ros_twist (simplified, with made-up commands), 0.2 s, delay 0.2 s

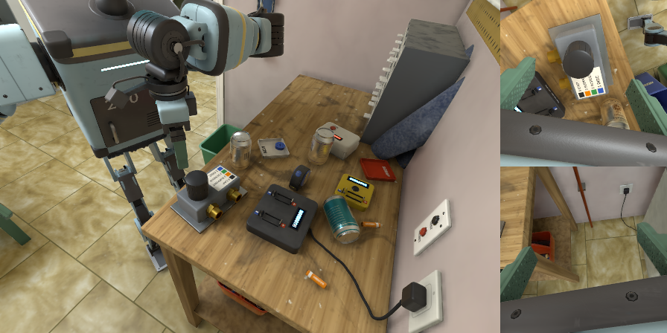R 443 -396 1122, 68 35 -65, 45 -89 -1, 110. L 438 -49 1130, 0 0 -100, -94 33 0, 100. Base. Camera 828 -215 1464, -52 51 -69, 65 75 7

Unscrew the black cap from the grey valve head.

right_twist: {linear: {x: 0.042, y: 0.095, z: -0.142}, angular: {x: -0.19, y: 0.67, z: -0.76}}
right_gripper: {position: 0.110}
left_twist: {linear: {x: 0.009, y: 0.020, z: -0.053}, angular: {x: 0.00, y: 0.00, z: -1.83}}
left_gripper: {position: 0.100}
cmd_vel: {linear: {x: 0.000, y: 0.000}, angular: {z: 0.00}}
